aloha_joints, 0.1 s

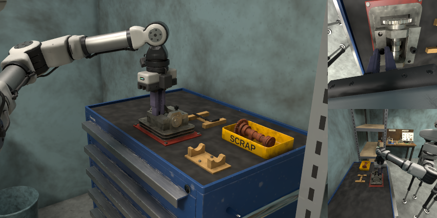R joints -40 101 78 100 77 99 43, 729 -96 1036, 0 0 -100, 97 -25 0, 12. Torso joints 634. Base. Camera -35 -618 1357, 79 52 -32, 55 -84 -1
[-0.701, 1.768, 1.363, 1.739, 1.338, 1.733, 0.744, 0.11, 0.634, 0.000, 0.000, 0.000]

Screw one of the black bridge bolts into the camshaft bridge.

[-0.700, 1.767, 1.365, 1.735, 1.337, 1.733, 1.279, 0.00, 0.634, 0.000, 0.000, 0.000]
